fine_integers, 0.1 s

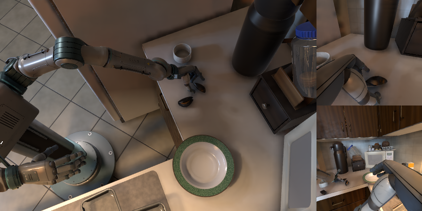R 455 37 1185, 7 77 -63, 94 16 31, 93, tips 15 -10 122, 21 103 119, 4 105 123, -13 105 119, -28 101 98. L 675 554 928, 63 -12 -77, -18 -98 0, 37, tips 16 -9 122, 15 -85 123, 7 -36 86, -8 -32 78, -18 -32 70. Camera 830 41 1889, -25 33 -91, 88 46 -8
45476,3677,118519,-14675,-20217,-10213,9310,1482,-971,12204,2128,10338,11907,393,10506,12291,-1256,10535,11947,-2836,10149,9843,67497,55437,92806,28841,-2585,10476,3738,1578,-859,12225,1500,-8546,12272,665,-3648,8605,-840,-3172,7784,-1838,-3248,7020

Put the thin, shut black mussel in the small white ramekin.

45511,3690,118481,-14678,-20218,-10207,9310,1481,-970,12204,2128,10337,11907,393,10506,12291,-1256,10535,11947,-2836,10149,9843,67519,55444,92737,28853,-2597,10467,3010,1477,-1375,12228,1501,-7981,12273,663,-3633,8550,-844,-3133,7707,-1800,-3276,7076
